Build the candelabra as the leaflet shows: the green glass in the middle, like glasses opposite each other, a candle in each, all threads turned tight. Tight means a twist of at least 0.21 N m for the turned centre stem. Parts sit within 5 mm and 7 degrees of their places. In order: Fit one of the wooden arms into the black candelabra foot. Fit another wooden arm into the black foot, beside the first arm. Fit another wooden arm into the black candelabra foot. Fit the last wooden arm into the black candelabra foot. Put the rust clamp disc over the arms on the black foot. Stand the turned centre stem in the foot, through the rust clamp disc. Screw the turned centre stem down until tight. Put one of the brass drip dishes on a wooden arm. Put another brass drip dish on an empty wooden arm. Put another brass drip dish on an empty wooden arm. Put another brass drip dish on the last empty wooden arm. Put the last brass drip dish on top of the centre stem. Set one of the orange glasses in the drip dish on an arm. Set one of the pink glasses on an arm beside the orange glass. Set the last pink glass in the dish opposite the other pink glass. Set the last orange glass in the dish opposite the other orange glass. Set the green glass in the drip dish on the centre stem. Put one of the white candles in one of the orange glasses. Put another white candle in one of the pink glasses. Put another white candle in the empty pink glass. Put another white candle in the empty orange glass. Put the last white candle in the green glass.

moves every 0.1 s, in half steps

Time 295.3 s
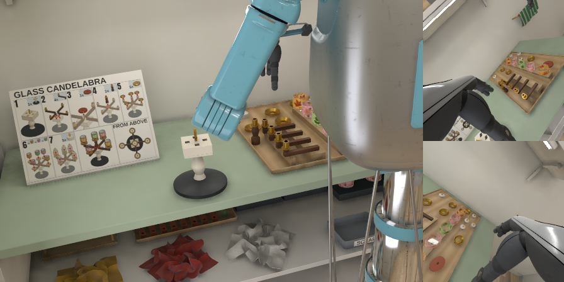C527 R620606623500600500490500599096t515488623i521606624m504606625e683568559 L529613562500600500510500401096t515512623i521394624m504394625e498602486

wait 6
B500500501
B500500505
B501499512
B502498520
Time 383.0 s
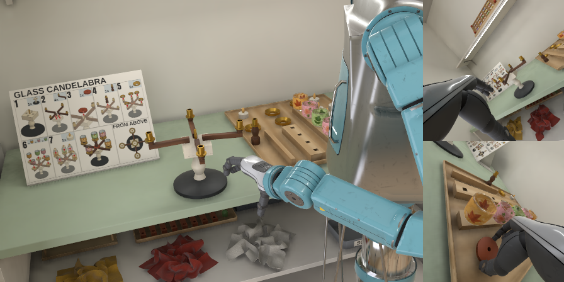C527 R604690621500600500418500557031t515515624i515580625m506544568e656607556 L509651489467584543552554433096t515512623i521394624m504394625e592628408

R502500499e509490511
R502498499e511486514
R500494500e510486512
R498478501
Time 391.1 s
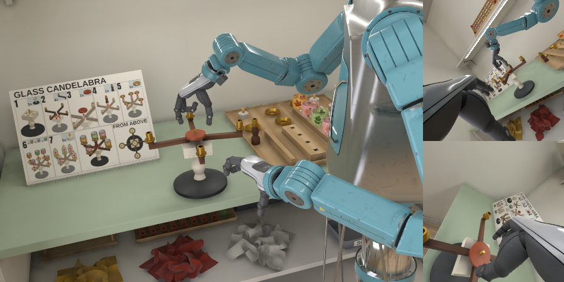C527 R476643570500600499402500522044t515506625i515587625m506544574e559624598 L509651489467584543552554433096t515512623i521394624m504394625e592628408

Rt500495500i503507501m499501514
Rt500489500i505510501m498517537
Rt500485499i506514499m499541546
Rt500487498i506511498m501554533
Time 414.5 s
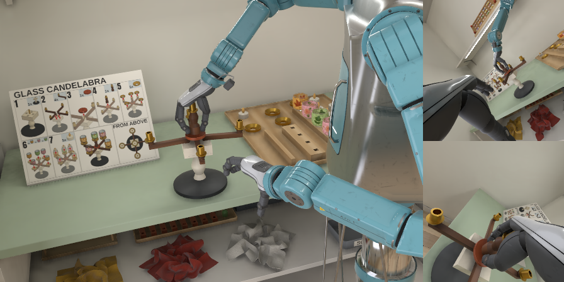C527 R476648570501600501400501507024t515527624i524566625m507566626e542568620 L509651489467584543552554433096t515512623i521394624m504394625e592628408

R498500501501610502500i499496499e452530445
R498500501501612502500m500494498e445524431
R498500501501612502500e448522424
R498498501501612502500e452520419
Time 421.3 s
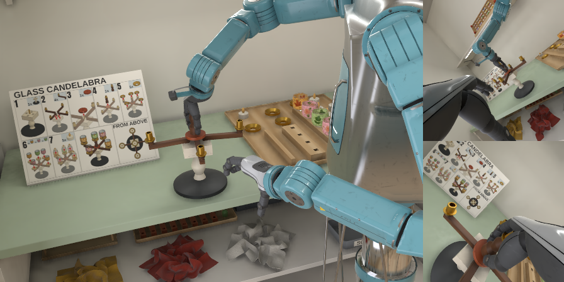C527 R476648570500600500480500598021t513528624i524564625m506563625e527578597 L509651489467584543552554433096t515512623i521394624m504394625e592627408

R497498499500608500500
R498498501500592500500t502505499i499498500m500498500
R498498501500566500500t500499500i500499500m500499500
R497500502500524500500i500501500m500501500
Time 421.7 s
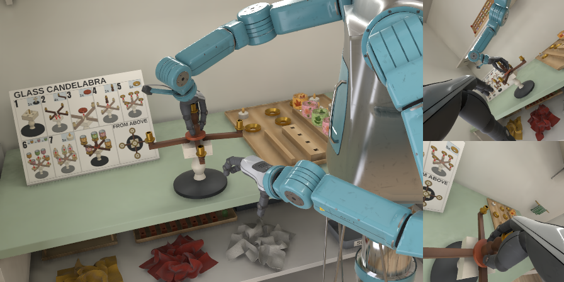C527 R476648570500600500541500591022t513527624i524565625m506563625e523583585 L509651489467584543552554433096t515512623i521394624m504394625e592628408

R497500502500480500500t500499500i500502500m500502500
R498500501500442500500t501498500i500503500m500503500e506482536
R498500501500414500500t501497500i500503500m500503500
R500500500500396500500t501496500i500504500m500506500
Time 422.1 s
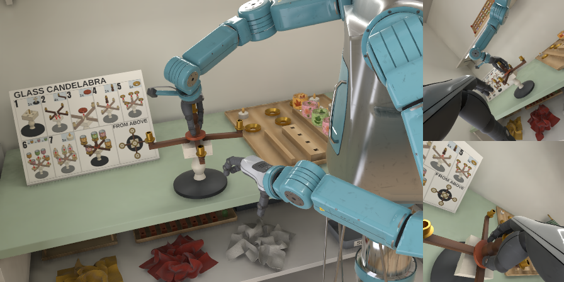C527 R476648570500600500510500599028t513524624i524568625m506567625e524580591 L509651489467584543552554433096t515512623i521394624m504394625e592628408

R500500500500390500500t501497500e527468573
R500500500499390498500t501499500i500502500
R502500499499390498500t501500500i500501500e541466576
R502500499499390498500t501500500i500501500
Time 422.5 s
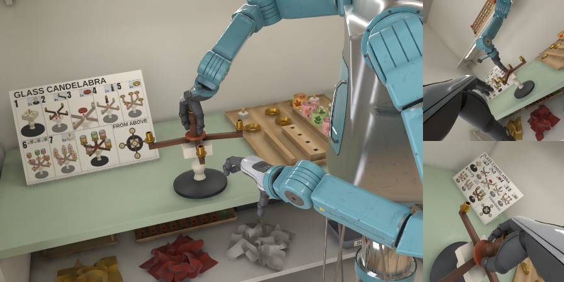C527 R476648570500600501433500574034t514522624i524571625m506572625e531573607 L509651489467584543552554433096t515512623i521394624m504394625e592628408

R502500499499390498500
R500500500499390498500t501505500i500495500m500495500e554474563
R500500500499392498500i500495500
R498500501498408501500t500505500i500495500m500495500e531470530
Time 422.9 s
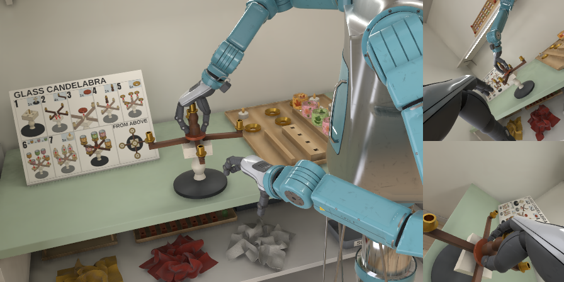C527 R476648570501600501400501501027t515525624i524568625m506568625e542568620 L509651489467584543551554433096t515512623i521394624m504394625e592628408

R498500501498438501500t500504500i500495500m500495500
R498500501499478498500t500499500i500495500m500495500
R498500501499520498500t500501500i500499500m500499500
R500500500500560500500t500506499i499498499m500499499
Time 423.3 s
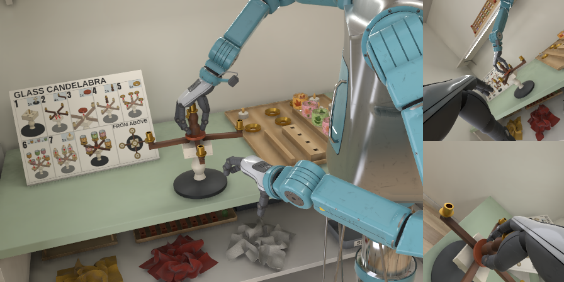C527 R476648570501600501402501481024t515525625i524565626m506565626e544565622 L509651489467584543552554433096t515512623i521394624m504394625e592628408

R500500500501588502500t501511498i499497499m500497498
R498500501499604503500t501511497i499495498m500495497e458528456
R498500501499610503500
R498498501501612502500t501511497i499494498m500494498e445524428
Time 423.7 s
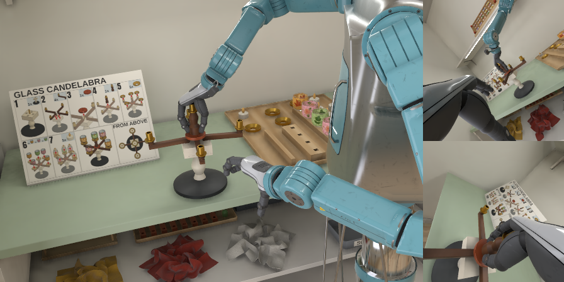C527 R476648570501600500409501542022t515527624i524565625m506565625e536572614 L509651489467584543552554433096t515512623i521394624m504394625e592628408

R499498503503612501500t502511497i499495499
R499498503503612501500e456528422
R499498503501612502500
R498498501501610502500
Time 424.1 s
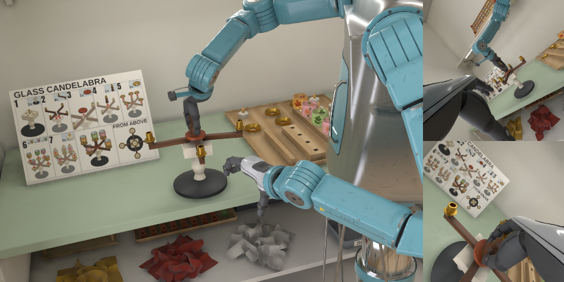C527 R476648570500600500471500596022t514527624i524564625m507565625e527578597 L509651489467584543552554433096t515512623i521394624m504394625e592628408

R498498501500608500500e476524428
R501498502502592499500t501506499i500498500m500497499
R501498502503564501500t500499500i501500500m500499500
R501498502501534502500t500499500i500501500m500501500
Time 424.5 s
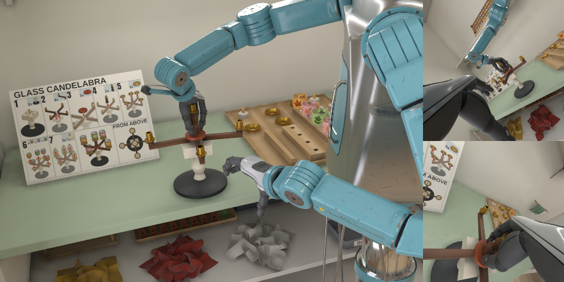C527 R476648570500600500542500591023t514527624i524564625m507565625e523583584 L509651489467584543552554433096t515512623i521394624m504394625e592628408

R500500500500512500500t500498500i499502500m500502500
R500500500500502500500t500498500i499503500m500502500
Rt500498500i500503500m500503500
Rt501497500i500505500m500505500
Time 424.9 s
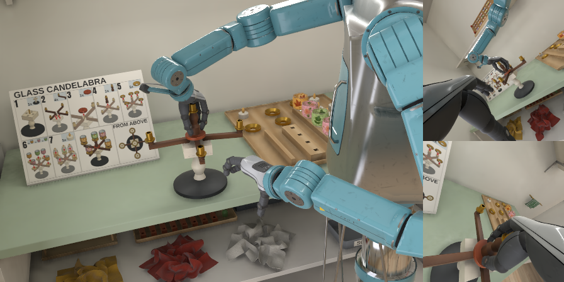C527 R476648570500600500551500586028t514524624i524567625m507568626e523583584 L509651489467584543552554433096t515512623i521394624m504394625e592628408

Rt501498500
R500500500500486500500i500503500
R500500500500462500500
R498500501500436500500
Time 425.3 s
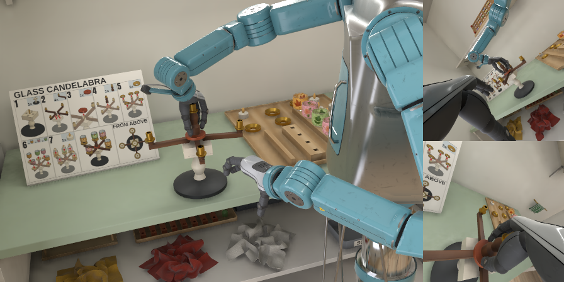C527 R476648570500600500544500590034t515522624i524571625m507572626e523583586 L509651489467584543552554433096t515512623i521394624m504394625e592628408

R498500501500412500500e514474557
R500500500500396500500
R500500500499390498500
R500500500499390498500e535470575
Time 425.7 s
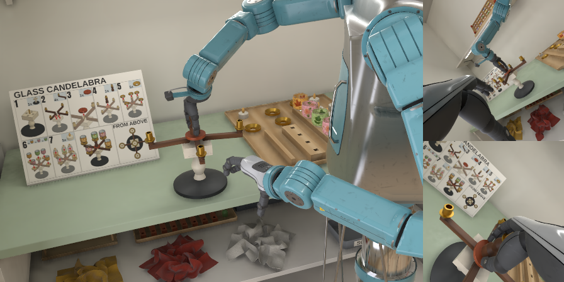C527 R476648570500600500467500594034t515522624i524571625m507572626e528577600 L509651489467584543552554433096t515512623i521394624m504394625e592628408

R502500499499390498500
R502500499499390498500e546466573
R500500500499390498500t500501500i500499500m500499500
R500500500499390498500t500505500i500495500m500494500
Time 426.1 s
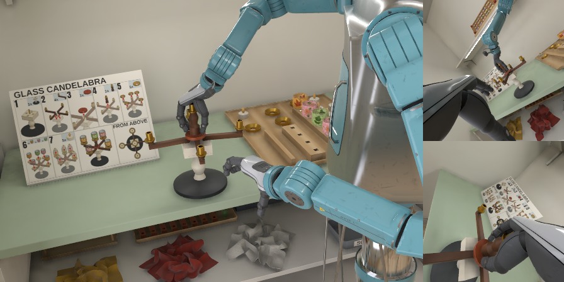C527 R476648570501600501408501539034t515522624i524571625m507572626e537571615 L509651489467584543552554433096t515512623i521394624m504394625e592628408

R501500502500392500500e547472548
R500500500498412501500t500505500i500495500m500494500
R498498501497442499500t500504500i500499500m500494500
R498500501497482499500t500504500m500499499
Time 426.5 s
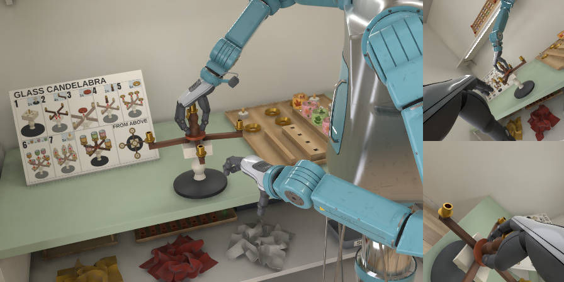C527 R476648570500600501402500480024t515527624i524567626m507566626e544565622 L509651489467584543552554433096t515512623i521394624m504394625e592628408

R500500500500524500500t500502499i499497499m500498498
R500500500500562500500t500506498i499495499m500496498e483520485
R499500498500590500500t501509497i499493498m499494498
R497500499501606502500t502509498
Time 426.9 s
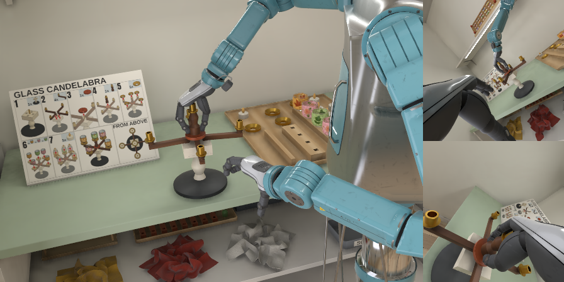C527 R476648570501600500400501505022t514528624i524566625m507565625e541569619 L509651489467584543552554433096t515512623i521394624m504394625e592628408

R497498499501612502500e446526437
R497498499501612502500
R497498499501612502500t503510498e449526423
R497498499501614502500
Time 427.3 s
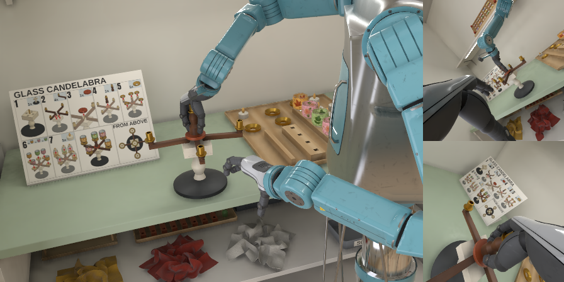C527 R476648570501600500435501576021t513528624i524565625m506563625e530575605 L509651489467584543552554433096t515512623i521394624m504394625e592628408

R497498499503614501500
R497498499503612501500e469526420
R498498501501610502500t504510498
R498498501501592502500t502505499i500498500m500499500
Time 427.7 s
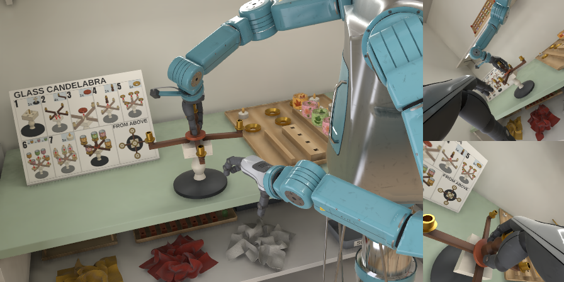C527 R476648570500600500522500598021t513528624i524565625m506563625e524581589 L509651489467584543552554433096t515512623i521394624m504394625e592628408

R498498501503562501500t500499500i500501500m500500499
R498498501502520499500m500501500
R498500501500478500500t501498500i500502500m500502500
R499500503500440500500t501498500i500502500m500502500
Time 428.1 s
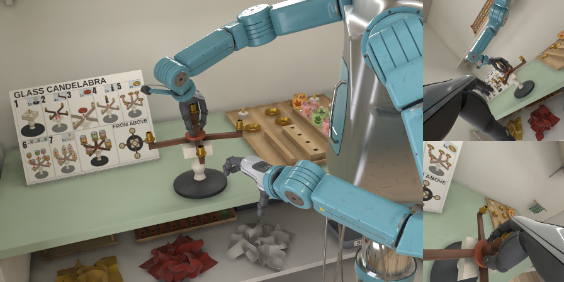C527 R476648570500600500539500592024t513526624i524566625m506565625e523583586 L509651489467584543552554433096t515512623i521394624m504394625e592628408

R499500503500412500500t501497500i500503500m500503500e516474559
R498500501500396500500t501496500i500504500m500506500
R500500500499390498500t501497500
R502500499499390498500t501499500i500502500e534468578
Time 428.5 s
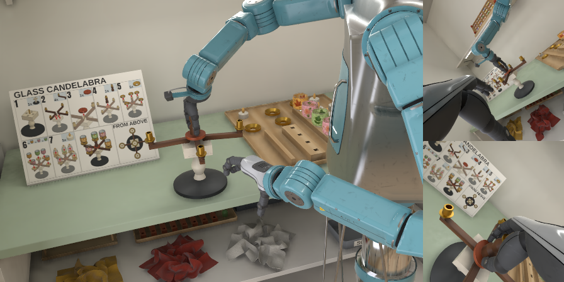C527 R476648570500600501467500594033t514522624i524570625m506571625e528578600 L509651489467584543552554433096t515512623i521394624m504394625e592627408

R502500499499390498500t501500500i500501500m501501500
R502500499499390498500e551472577
R500500500499390498500t501501500
R500500500499390498500t501505500i500496500m500496500e553472561
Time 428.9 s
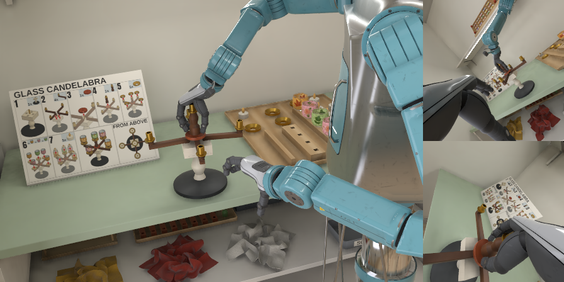C527 R476648570501600501408500539034t515522624i524571625m507572625e538572616 L509651489467584543552554433096t515512623i521394624m504394625e592627408

R500500500497392499500
R500498500497412499500t500504500i500496500m500496500e532470532
R498500501498440501500t500503500i500496500m500496500
R497500502500482500500t500503500i500496500m500496500
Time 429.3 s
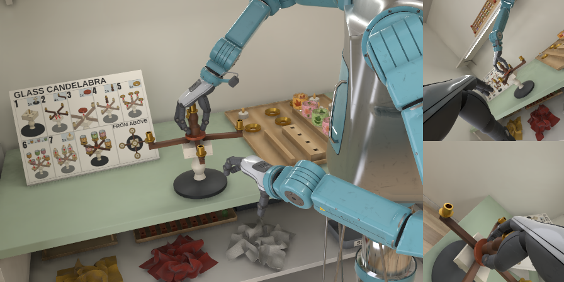C527 R476648570501600501402501479026t515527624i524567625m507567625e544566623 L509651489467584543552554433096t515512623i521394624m504394625e592628408

R498500501500526500500t500499500i500501500m500498500
R500500500500564500500t500503499i499499499e483520485
R500500500498590501500t501508498i499497499m500498499
R498500501501604502500t501510498i499495499m500496498
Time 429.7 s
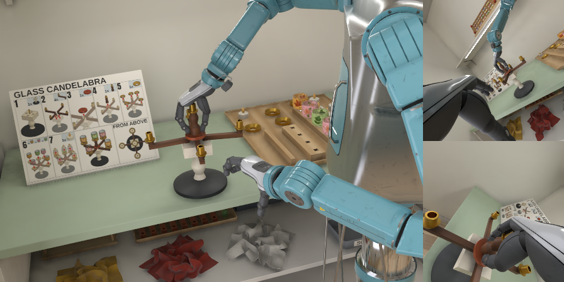C527 R476648570501600500401501515024t515527624i524567625m507566625e541569620 L509651489467584543552554433096t515512623i521394624m504394625e592628408

R498500501501610502500e446526437
R498500501501612502500t501509498i499495499m499495498
R498498501501612502500e449524423
R498500501500612500500t501510498m500496499
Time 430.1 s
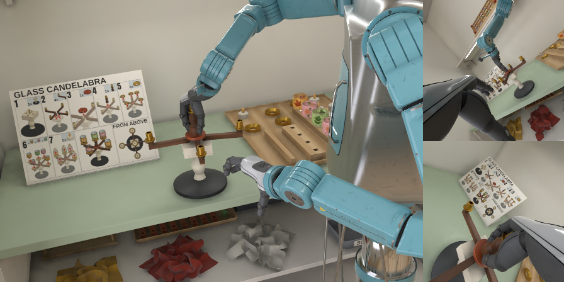C527 R476648570500600500436500577022t515527624i524565625m506565625e530575605 L509651489467584543552554433096t515512623i521394624m504394625e592628408

R498500501502612499500
R498498501503610501500
R498500501501608502500t503510498i500497499e478524427
R501500502501590502500t502505499i500498499m500498499
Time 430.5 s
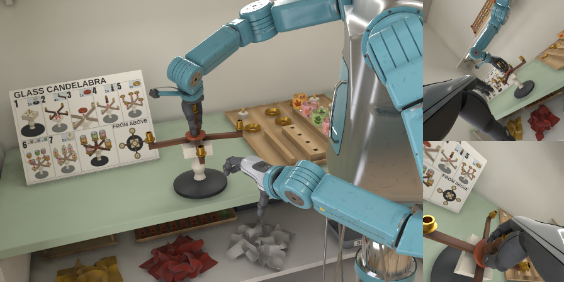C527 R476648570500600500523500597022t513527624i524565625m507565625e524582589 L509651489467584543552554433096t515512623i521394624m504394625e592628408

R501500502500560500500t501500500i499500500m500499500
R499500503500532500500t500499500i500501500m500501500
R500500500500512500500t500498500i500502500m500502500
Rt500498500i500503500m500503500
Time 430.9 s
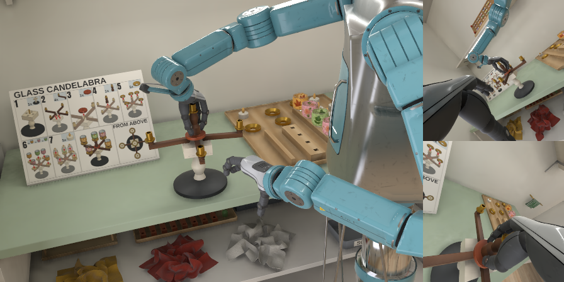C527 R476648570500600500551500586026t513525624i524566625m507566625e523584583 L509651489467584543552554433096t515512623i521394624m504394625e592628408

Rt500497500i500504500m500504500
Rt501497500m500504500
Ri500502500
R498500501500486500500i500502500
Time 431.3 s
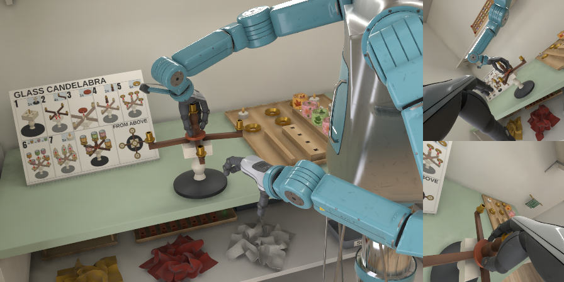C527 R476648570500600500551500586033t514522624i524570625m507571625e523584583 L509651489467584543552554433096t515512623i521394624m504394625e592628408

R498500501500462500500t501500500m500501500
R498498501500436500500t501500500
R501500502500412500500e514474560
R501500502500396500500
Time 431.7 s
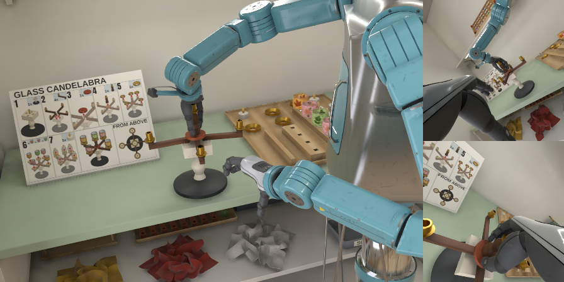C527 R476648570500600500508500600034t515522624i524572625m507572625e525581592 L509651489467584543552554433096t515512623i521394624m504394625e592628408

R500500500500390500500
R500500500499390498500e536470576
R502500499499390498500
R502500499499390498500e547466575
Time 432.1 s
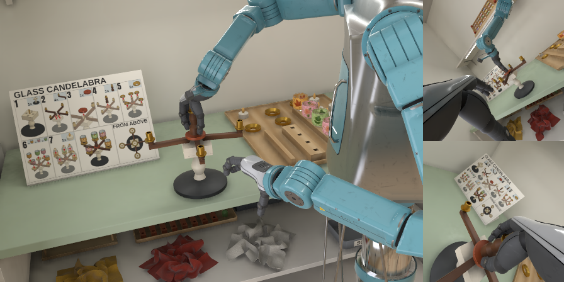C527 R476648570500600500432500573034t515522624i524572625m507572625e532575608 L509651489467584543552554433096t515512623i521394624m504394625e592627408

R502500499499390498500t500501500i500501500
R500500500499390498500t500505500i500496500m500495500
R500500500499392498500i500496500e547472548
R498500501498412501500t500505500m500495500
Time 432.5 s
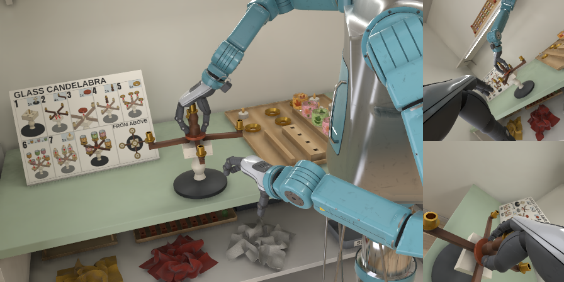C527 R476648570501600501400501499028t515526624i524569625m507568625e543569621 L509651489467584543552554433096t515512623i521394624m504394625e592628408

R498500501498442501500t500504500i500496500m500495500
R498500501500482500500t500504500m499500500
R497500499499524498500t500501500i500501500m500499500
R499500498500562500500t500504499i500499500m500498499e483518485
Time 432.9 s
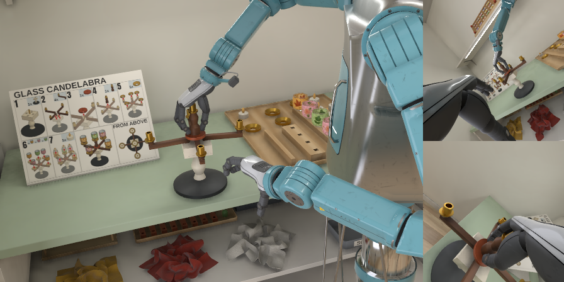C527 R476648570501600501402501482024t515528625i524567625m506566625e544567623 L509651489467584543552554433096t515512623i521394624m504394625e592628408

R500500500501590502500t501507498m500496499
R497498499499606503500t501508498i499497500e457528454
R497498499499612503500t502508498i499497499
R497498499501614502500t502509498m500497499e445526428
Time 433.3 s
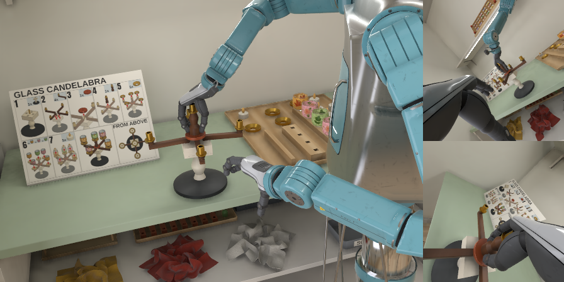C527 R476648570501600500410501543022t514528624i524567625m506565625e536573614 L509651489467584543552554433096t515512623i521394624m504394625e592627408

R496498500501614502500
R496498500503614501500t503511497i500496499m500495498e453526418
R496498500503614501500
R497498502501612502500m500496499
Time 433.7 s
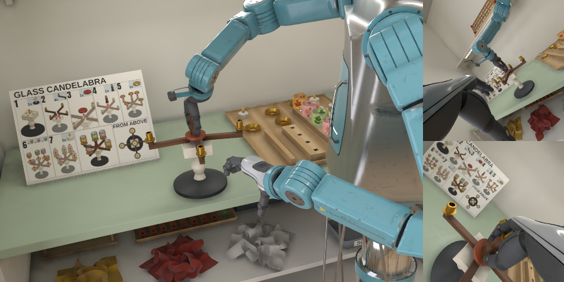C527 R476648570501600500482500598021t513528624i524565625m506564625e527580597 L509651489467584543552554433096t515512623i521394624m504394625e592628408

R497498502501610502500i500498500
R497498502503592501500t502505499i500499500m500498499e484512437
R499498503503562501500t501500500i499500500m500500499
R499498503500534500500t500499500i500501500m500501500
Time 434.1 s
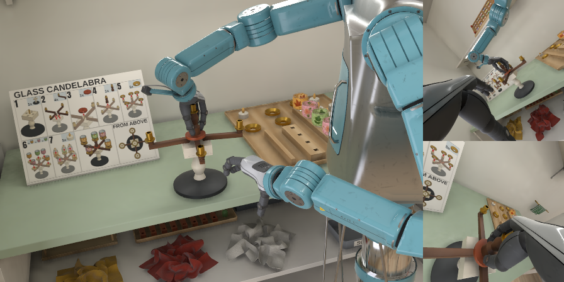C527 R476648570500600500541500591022t512528624i524566625m506565625e523583585 L509651489467584543552554433096t515512623i521394624m504394625e592628408

R499498503500514500500t501499500i500502500m500502500
Rt501499500i500503500m500502500
Rt501498500i500504500m500503500
Rt503496500m500505500
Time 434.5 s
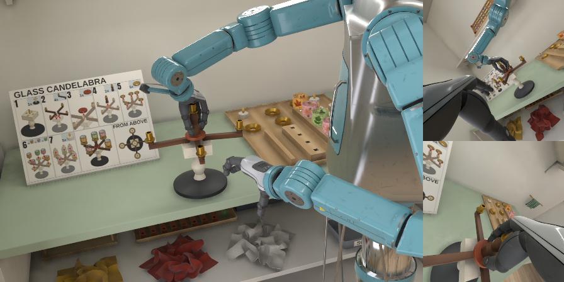C527 R476648570500600500550500586028t512524624i524569625m506567625e523584584 L509651489467584543552554433096t515512623i521394624m504394625e592628408

Rt503496500i500502500
Rt502498500
R500500500500482500500t501500500i500501500
R500500500500458500500m500501500
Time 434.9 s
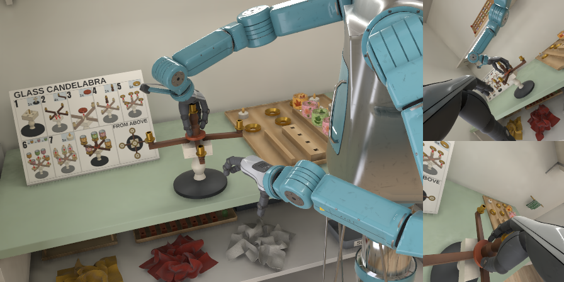C527 R476648570500600500546500589035t515521624i524571625m506571625e523584585 L509651489467584543552554433096t515512623i521394624m504394625e592628408

R498500501500430500500
R498500501500408500500
R500500500500394500500e524472572
R500500500499390498500
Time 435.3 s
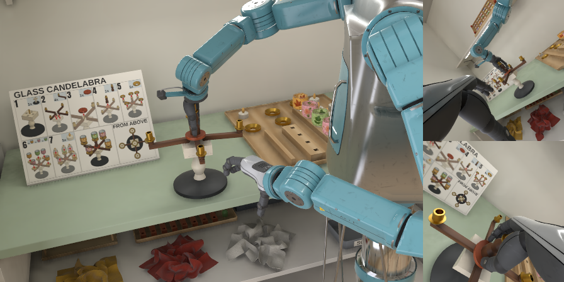C527 R476648570500600501483499599035t515522624i524571625m506572625e527580597 L509651489467584543552554433096t515512623i521394624m504394625e592628408

R502500499499390498500e535466575
R502500499499390498500
R502500499499390498500e549470575
R500500500500390500500t500502500i500499500m500499500
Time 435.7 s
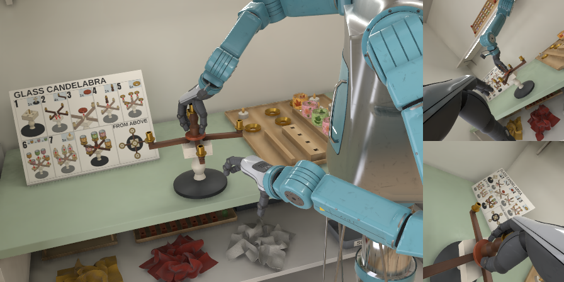C527 R476648570501600501416500554035t515522624i524571625m506572625e536573613 L509651489467584543551554433096t515512623i521394624m504394625e592628408

R500500500500390500500t500505500i500496500m500496500e551470558
R500500500499394498500t500505500m500496500
R498498501497418499500t500505500i500496500m500496500
R497498502497448499500t500504500i500496500m500496500
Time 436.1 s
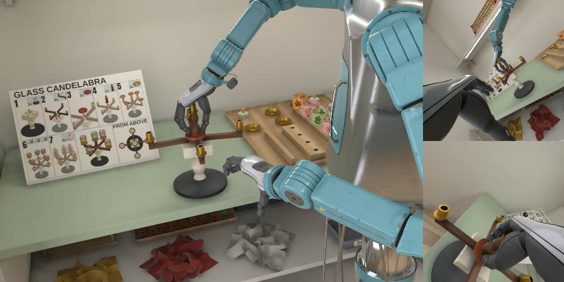C527 R476648570500600501402500482026t515527624i524568625m506568625e544567623 L509651489467584543552554433096t515512623i521394624m504394625e592628408

R497500502500492500500t500504500i500496500m500495500
R498500501500532500500t500501500i500501500m500501500
R500500500500568500500t500506498i500499499m500499499e482522483
R498502501500594500500t501510497i499496499m500496498
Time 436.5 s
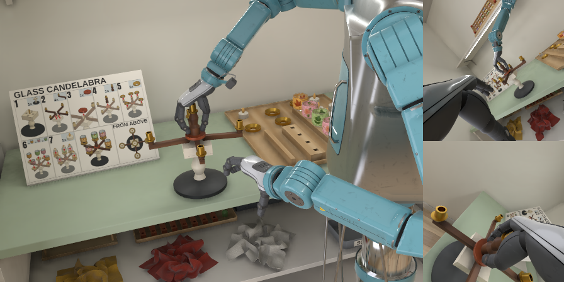C527 R476648570501600501400501491025t515527625i524567625m506567625e543569621 L509651489467584543552554433096t515512623i521394624m504394625e592628408

R497500499499608503500t501513496i499493498m500493497e450524446
R497498499499612503500m500496499
R497498499501612502500t504512497
R497498499503612501500i499494499e450530420
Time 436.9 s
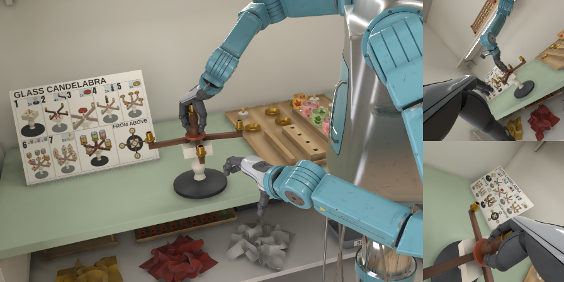C527 R476648570500600499431500572021t512529624i524565625m507564624e533575609 L509651489467584543552554433096t515512623i521394624m504394625e592628408

R496498500503612501500t505513497
R496498500500612500500t506513497
R496498500500612500500e470522422
R497498502500608500500t506511497i499496499
